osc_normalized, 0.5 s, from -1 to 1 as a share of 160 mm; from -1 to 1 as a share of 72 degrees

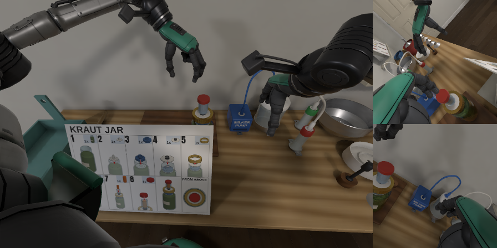R 457 19 301, 2 0 -100, 95 32 1, 96, tips 15 -12 123, 21 106 124, 4 106 125, -13 107 121, -28 104 102. L 475 273 337, 1 1 -100, -18 98 0, 58, tips 15 -10 125, 24 -84 126, 6 -83 126, -10 -40 66, -21 -39 59. Base. Head 30 42. Camera 101 42 577, 59 37 -72, 50 -87 -3

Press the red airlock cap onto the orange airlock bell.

[0.000, 0.000, 0.000, 0.000, 0.000, 0.000, -1.00, 0.000, 0.000, 0.000, 0.000, 0.000, 0.000, 0.000, 0.000, 0.000, 0.000, 0.000, 0.000, 0.000, 0.000, 0.000, -0.009, 0.023, 0.010, 0.000, 0.000, 0.000, -0.23, 0.000, 0.000, 0.000, 0.000, 0.000, 0.000, 0.000, 0.000, 0.000, 0.000, 0.000, 0.000, 0.000, 0.000, 0.000, 0.000, 0.000, 0.000, 0.000, 0.000]
